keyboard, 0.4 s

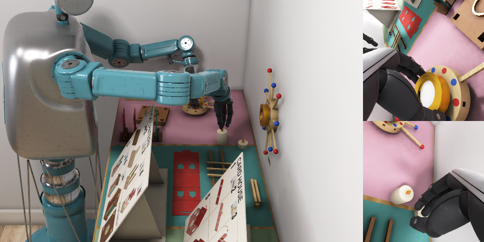R 158 954 1531, 3 98 -18, 45 15 88, 12, tips 16 34 124, 21 61 125, 4 60 125. L 66 1011 1807, 25 97 -1, 2 1 100, 63, tips 16 -7 125, 21 -85 125, 4 -85 125. Base. Camera 1067, 1 52 85, 100 -1 0

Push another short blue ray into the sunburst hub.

R> a8 f15 s93 k5 q8 j3 L> f5 q8 x14
